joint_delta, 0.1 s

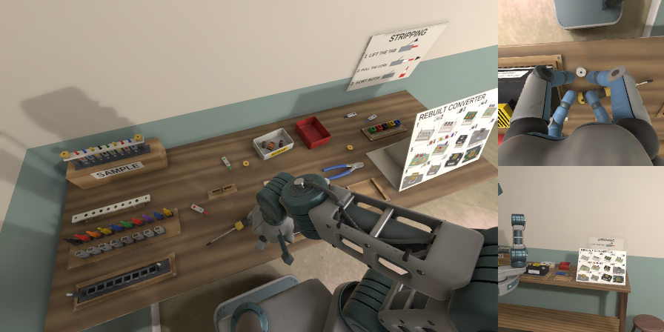R joints -41 -74 -1 134 0 48 -15, 72 351 85, 0 0 -100, -65 76 0, 36, tips 0 -28 157, 27 0 157, 0 27 157, -27 0 157. Torso joints 579. Base. Head 70 58. Camera -36 228 697, 18 50 -85, 94 -34 0

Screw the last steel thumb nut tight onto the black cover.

R500499535517500448470501i500500500m500500500r500500500 B500500500 E500500
